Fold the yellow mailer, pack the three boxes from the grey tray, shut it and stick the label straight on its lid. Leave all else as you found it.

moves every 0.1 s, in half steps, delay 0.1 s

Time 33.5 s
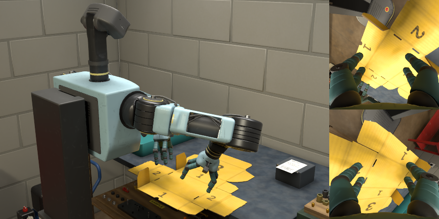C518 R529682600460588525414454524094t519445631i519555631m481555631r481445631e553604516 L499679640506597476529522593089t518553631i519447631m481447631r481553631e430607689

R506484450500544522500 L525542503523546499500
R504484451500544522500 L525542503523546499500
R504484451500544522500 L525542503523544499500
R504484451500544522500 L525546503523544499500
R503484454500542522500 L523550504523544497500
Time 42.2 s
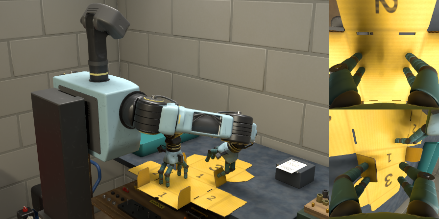C518 R549686642457579543445439557063t519460631i519539631m481540631r481459631e553611551 L508700642500600500572500569091t519553631i519446631m481447631r481553631e448614678

R463544537
R472542526
R484530513t500499500 Lr500499500
hold
hold
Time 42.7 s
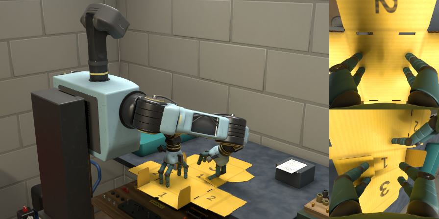C518 R544693647457579543445439557063t519461631i519539631m481540631r481461631e551616556 L508700642500600500572500569090t519553631i519446631m481447631r481553631e448614678

hold
hold
R501470497t500505500i500495500m500495500r500505500 Lt499503500i500499500m500498500r500501500
R505436491e517462478 Lr500501501
R513410484497500499500t500505500i500495500m500495500r500505500e522442469
R517408474491500495500t500505500i500495500m500495500r500505500 L497504499t500502500m500498500r500502500
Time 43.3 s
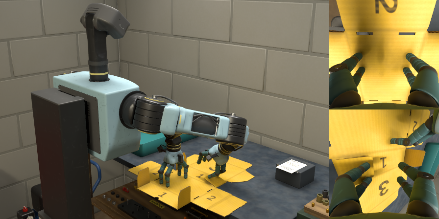C518 R545685646458580543444439557054t519465631i519536631m481536631r481465631e553611554 L508700642500600500572500569093t518555631i519446631m481447631r481553631e448614678

R520430468480498489500i500495500m500495500r500504500 L501486491t500501500m500497500r500502500
R520456468472496483500t500506499i500491499m500491499r500509499 L509468479t501500500r500503500
R517480467466496479500t500515496i500476494m500476494r500524494 L532454461500498500500t500499500r500502500
R515492468462496476500t500501500i500499500m500499500r500501500 L548454448m500500499
R513498467462498475500t500496501i500505501r500495501 L542468455t500499500m500501500r500499500
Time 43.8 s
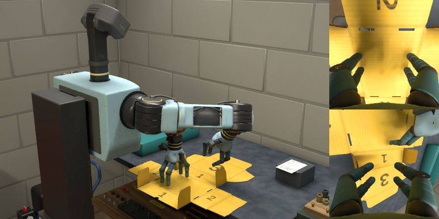C518 R549677640465589530438454564029t519476629i519521629m481521629r481479629e555600554 L511696638500600500572500570094t519556631i519445631m481444631r481556631e452612675

R515502468462498475500e489464543
R513504469462498475500 Le513494490
R514504471462496475500
R512504471462496475500
R512504471464496476500
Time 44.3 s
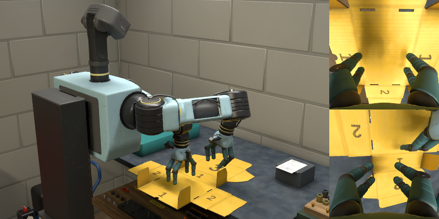C518 R553678633483598502431487571045t519469631i519530631m481530631r481470631e552594562 L515693634500600500571500570093t519555631i519445631m481445631r481555631e455611673

R509504479474498483500
hold
R500500494
hold
hold
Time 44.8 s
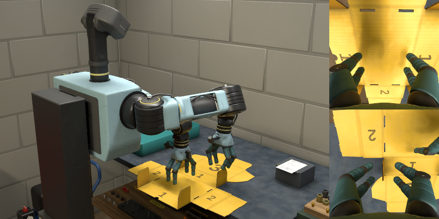C518 R554678630490599490430500571045t519469631i519530631m481530631r481470631e550593566 L515693634500600500571500570093t519555631i519445631m481445631r481555631e455611673

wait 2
R498518501 L498506501t500493500i500507500m500506500r500495500
R498536501 L498512501t500487500i500513500m500512500r500489500
R498546501 L498516501t500488500i500513500r500489500
R498546501 L498520501t500495500i500506500m500510500r500489500
R497544499 L497522499t500496500i500505500m500504500r500496500
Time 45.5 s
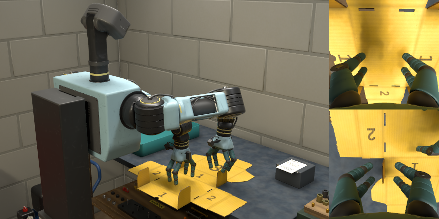C518 R554684630490599490430500571045t519469631i519530631m481530631r481470631e550597567 L515695634500600500571500570071t519543631i519456631m481455631r481546631e455612672

R497540499 L497524499m500503500r500496500
R497528499 L497524499t500495500i500508500m500506500r500495500
L497526499t500499500i500501500m500502500r500498500
L497528499
L498526501
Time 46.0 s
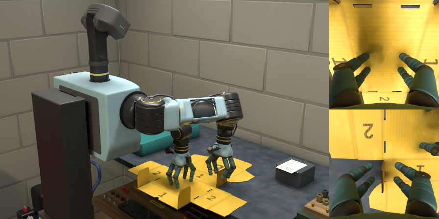C518 R554690630490599490430500571045t519469631i519530631m481530631r481470631e549600568 L515700634500600500571500570063t519540631i519461631m481460631r481540631e456615671

L498524501m500499500r500501500
hold
hold
Li500498501m500498501
hold
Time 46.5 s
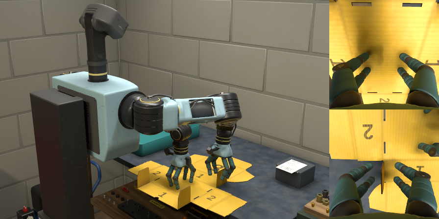C518 R554690630490599490430500571045t519469631i519530631m481530631r481470631e549601569 L515700634500600500571500570063t519540631i519460630m481460630r481540631e456615671

Lt500501501r500502501
hold
Lt500502501i500498501
R504500499e499494507 Lm500498501r500503501
R504500500e498494505
Li500498501
hold
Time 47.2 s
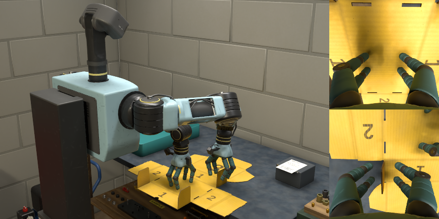C518 R554690630490599490430500571045t519469631i519530631m481530631r481470631e549600569 L515700634500600500571500570063t519540631i519460631m481460631r481539631e456615671

Lt500503500r500504500
Li500497501
hold
Rt500494500i500507500m500492501r500508501 Lm500497501
Rm500485497r500515497 Lt500503501r500504501
Rm500485497r500515497
Rm500486496r500515496 Lt500504501i500496501r500505501
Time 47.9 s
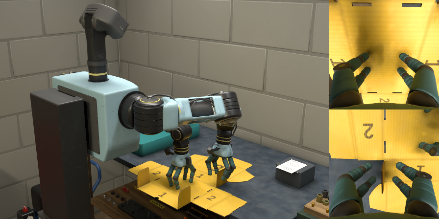C518 R554690630490599490430500571056t519464631i519536631m481519629r481481630e549600569 L515700634500600500571500570063t519540631i519460631m481460631r481540631e456615671

Ri500501500m500486495r500514495
Rm500486494r500514494 Lm500496501
Rm500487494r500513494 Lr500505500
Rm500487493r500513493 Lt500504500i500495501
Rr500513493
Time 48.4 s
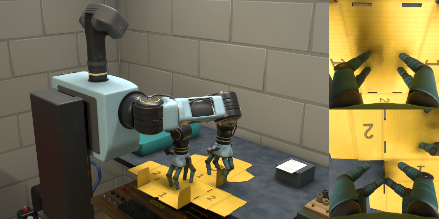C518 R554690630490599490430500571057t519463631i519537631m481507626r481493626e549600569 L515700634500600500571500570063t519540631i519461631m481460631r481540631e456615671

Lm500495500
Rm500488493 Li500495500
Lt500505500
hold
Li500494500
R499498498 Lr500503500
R493492492 Lt500505500
R485484484 Lm500495500
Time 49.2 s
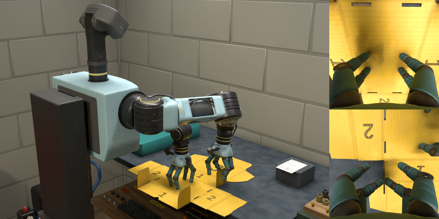C518 R554690630490599490430500571057t519463631i519537631m481507625r481493626e549599569 L515700634500600500571500570063t519540631i519460631m481460631r481541631e456615671

R478480479 Lt500506500r500503500
R474482474
R472488473
R469494472
R468498470 Lm500495501
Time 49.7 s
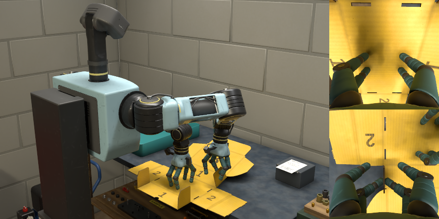C518 R549687625491599491430500571057t519463631i519537631m481507625r481493626e551596564 L516700634500600500572500570065t519541631i519459631m481459631r481541631e456615671

R468504468 Lr500503501
R468508468
R468512468e505492485
R470516469 Li500495501
R471520471
